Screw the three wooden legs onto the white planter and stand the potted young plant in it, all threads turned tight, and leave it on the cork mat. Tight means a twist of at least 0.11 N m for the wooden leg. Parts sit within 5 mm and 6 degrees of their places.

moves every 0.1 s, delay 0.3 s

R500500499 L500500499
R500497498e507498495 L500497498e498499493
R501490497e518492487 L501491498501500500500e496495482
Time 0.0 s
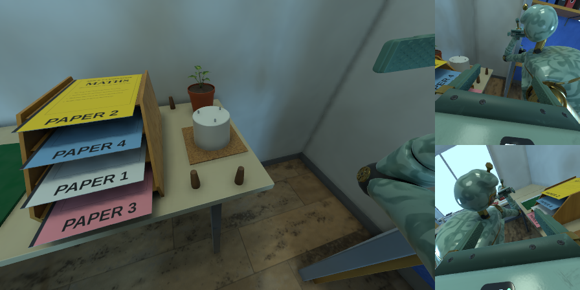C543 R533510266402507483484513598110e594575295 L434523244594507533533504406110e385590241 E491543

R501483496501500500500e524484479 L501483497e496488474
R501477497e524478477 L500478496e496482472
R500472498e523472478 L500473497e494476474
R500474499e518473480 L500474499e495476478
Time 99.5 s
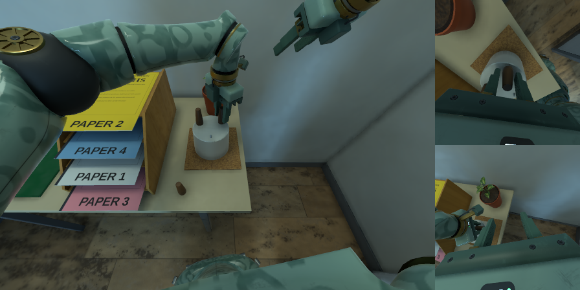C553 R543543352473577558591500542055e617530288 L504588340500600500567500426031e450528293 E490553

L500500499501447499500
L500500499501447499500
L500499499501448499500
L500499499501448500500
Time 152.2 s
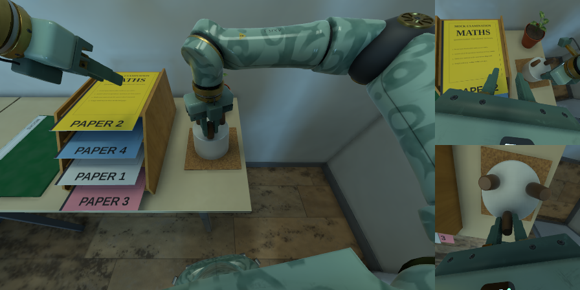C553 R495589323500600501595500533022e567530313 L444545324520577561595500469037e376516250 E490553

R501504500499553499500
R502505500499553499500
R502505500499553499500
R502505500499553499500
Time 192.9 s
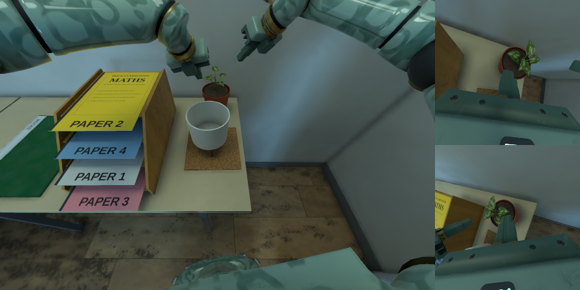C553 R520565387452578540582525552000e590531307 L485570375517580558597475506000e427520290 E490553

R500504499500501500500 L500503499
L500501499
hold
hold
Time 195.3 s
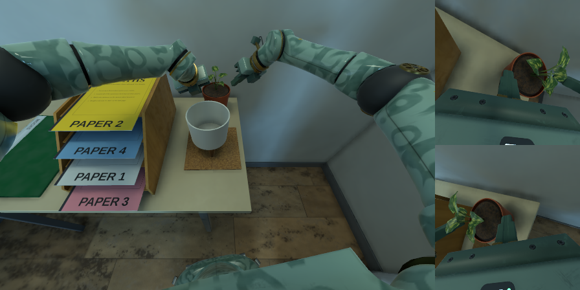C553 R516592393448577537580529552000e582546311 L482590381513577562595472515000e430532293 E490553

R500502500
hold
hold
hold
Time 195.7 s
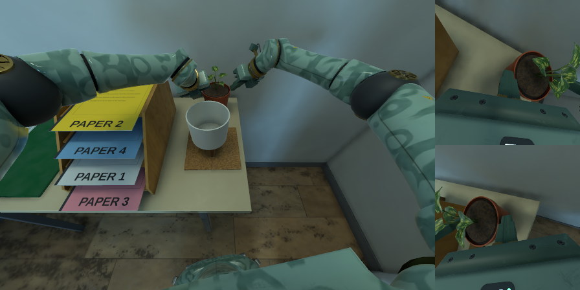C553 R516597394449577537581529552000e582549311 L483593382513577562595472515000e431534293 E490553

R498499498 L501500500
R496498497 L503500502
R495498496 L506500502
R494499496 L507499502
R493499497 L508499502
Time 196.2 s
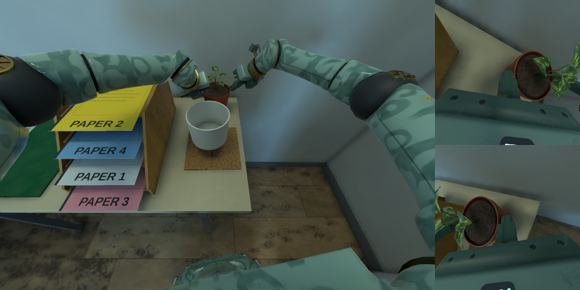C553 R515597393449577537581529552000e581549311 L483594382513577562595472515000e431534293 E490553

R492499497 L509500501
R491499496
R490499496 L508500500
R490499496 L509500501
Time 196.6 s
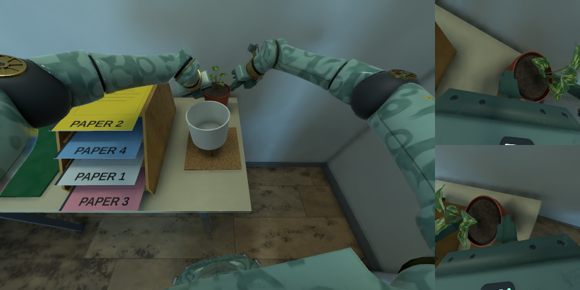C553 R514597393450578538581528551000e582548311 L484594383512578562595472516000e434535294 E490553

R490499495 L510500501
hold
R489499495
L510500500
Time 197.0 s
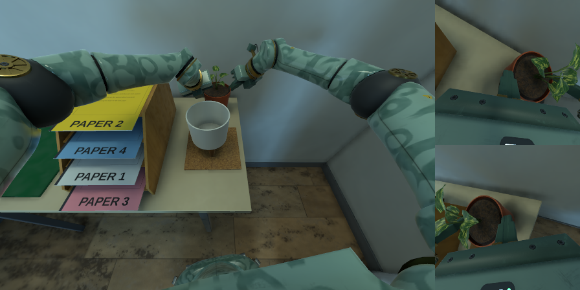C553 R514597393450578539582527551000e581548311 L484594383511578562595473517000e435535294 E490553

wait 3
R489495495 L510497499
R489490494 L510492498
R488481492 L510482497
R488472489 L509472495
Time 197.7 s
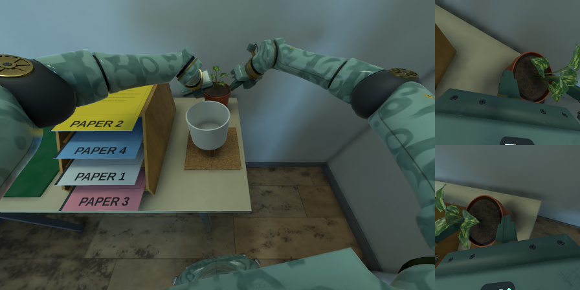C553 R514597393451578539582527550000e582548311 L484594384511578562595473518000e435535294 E490553

R488464488 L509463493
R488458487 L509457492
R488453486 L509454492
R488451485 L509452491
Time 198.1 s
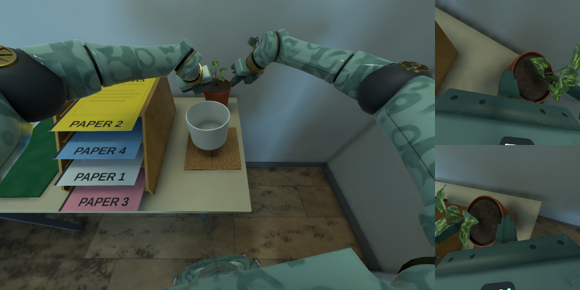C553 R514590392451578539582527550000e583544311 L484588382510578562595473518000e434531293 E490553

R487452481 L508452488
R487453476 L507453483
R487458469 L507457474
R486463461499496502500 L507463467
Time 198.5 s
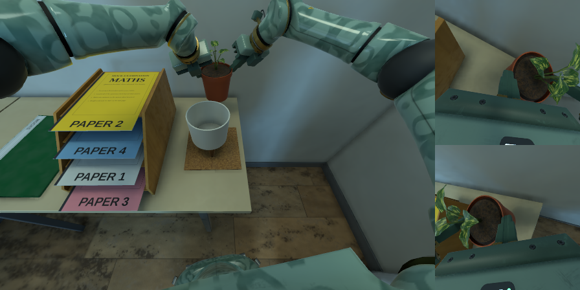C553 R514572388452578539583526550000e585534310 L484569379511578562595473517000e431520290 E490553

R485473454 L506473461
R484482449 L505481456
R484490446 L505489452
R485494445 L505494451e480483481
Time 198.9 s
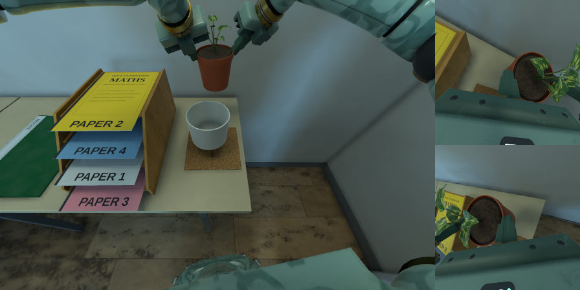C553 R512554378452578539583526550000e590525306 L483552368511578562595473517000e425508284 E490553

R485497446 L505497452
R486499448 L505497455
R486499456 L505497462
R487500464 L506498471
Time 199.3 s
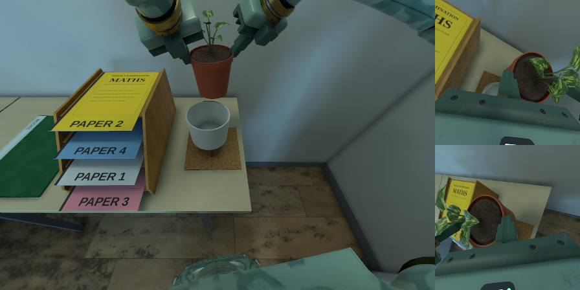C553 R510549358452578539583526550000e599522301 L481547348510578562595474517000e415499276 E490553

R489500474e501496499 L507498481
R490499482499497502500 L508497489501503497500
L509497495
R490498493 L509497499
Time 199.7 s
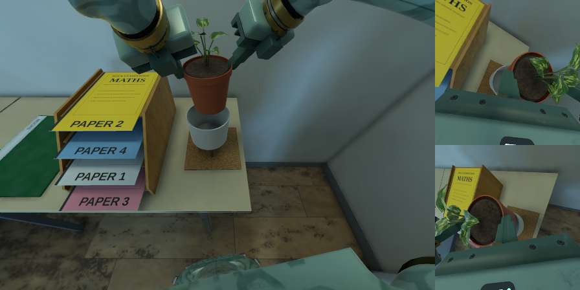C553 R508549341451578539583527550000e603521298 L479547332510578562595474517000e408495269 E490553

L509497501502503498500
hold
hold
R491501495 L509498501
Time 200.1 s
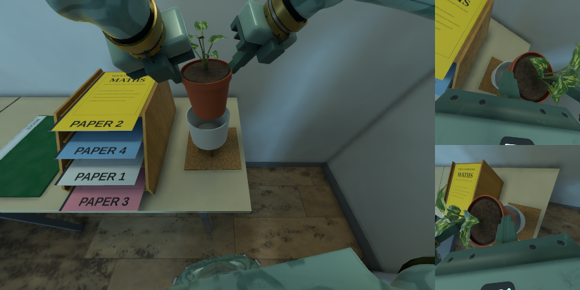C553 R508549338452578539583527549000e604519297 L479547328510579561595474518000e407495268 E490553

R491503495 L509500501
R491507495 L509504501
R491511495 L509508501
R491517495 L509513501
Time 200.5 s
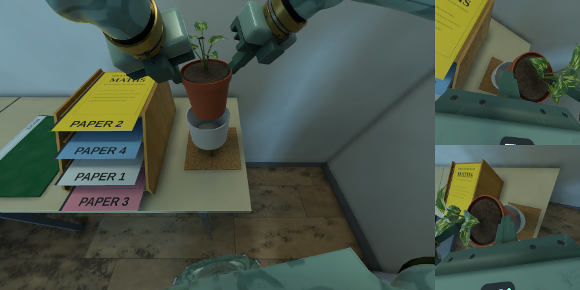C553 R508550338452578539583527549000e604519297 L479548328510578561595474518000e407495268 E490553

R492522495 L509518502
R492525495 L509522501
R492526495 L509524500e502511510
R491525495 L509524500e502511510
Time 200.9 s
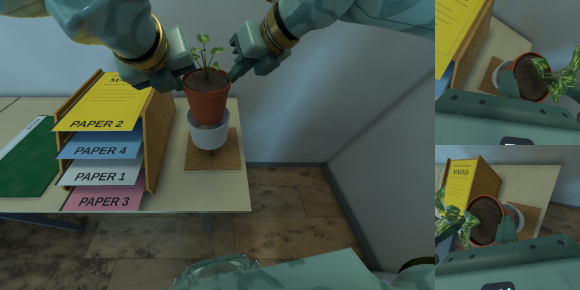C553 R508556338451578539583527549000e604522297 L479553328510578561595474518000e407496269 E490553

R491524495 L509524501e502513511
R492521495 L508520501e500514510
R492516495 L509516501e500511508
R492510495 L509510501e501508506
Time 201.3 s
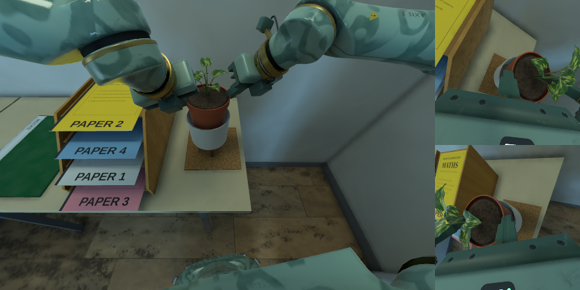C553 R508568338451578539583527550000e605528298 L479565328510578562595474518000e408501273 E490553

R492505495 L508505501e502505504
hold
hold
hold
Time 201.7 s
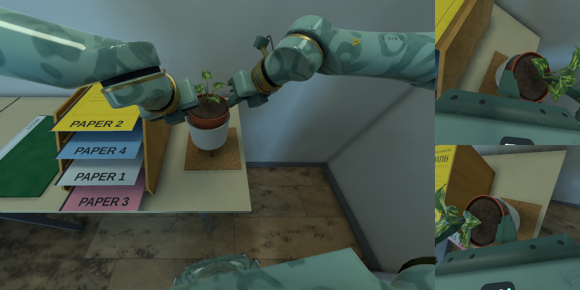C553 R508575338451578539582527550000e606531299 L479571328510578561595474518000e408504276 E490553

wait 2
R491499496 L508499502
R491501496 L508500502
R491503496 L507502502
R491503496 L507503502
R491502495 L508503501
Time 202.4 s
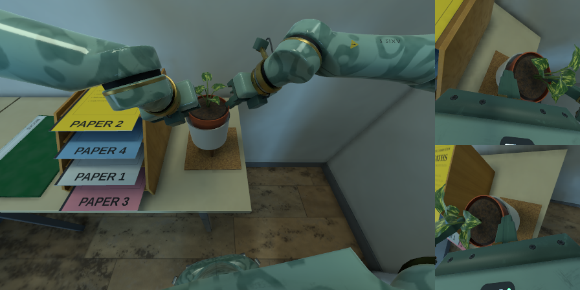C553 R508576338451578538582527550000e606532299 L479572328510578561595474518000e408504276 E490553

R491501495 L508501501
L508500501
hold
hold
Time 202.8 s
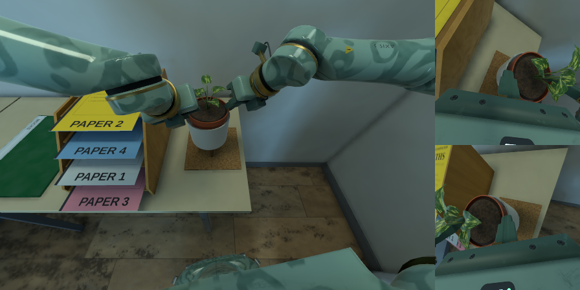C553 R508578338451578539582527550000e605533299 L479574328510578562595474518000e408506277 E490553

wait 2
R492501495
R492500496 L507497501
R493500496 L506497501
R494499496 L504497501
R496498497 L502498500501503498500
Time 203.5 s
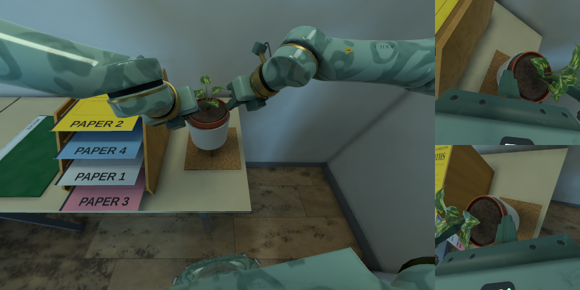C553 R508578338451578539582527550000e605533299 L479575328510578562595474518000e408506277 E490553

R499498499 L498497499
R503497502 L493495497
R511494504 L487492493
R519491504500500501510 L483488488501501499510
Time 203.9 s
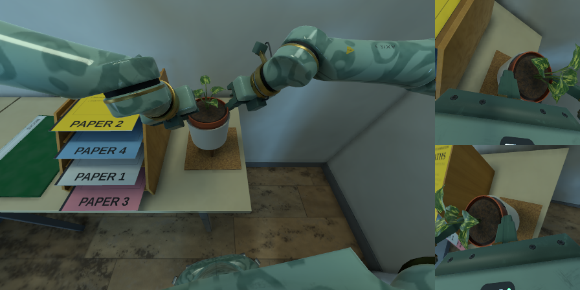C553 R508578338450578538582527550000e606533299 L478575328511578561595473517000e407506276 E490553

R524484499500500500506 L484482483500500499507
R525477493500500500521 L487475479500500500516
R524471489 L491471477e489482476
R522470486500499500540 L494471476500499500532
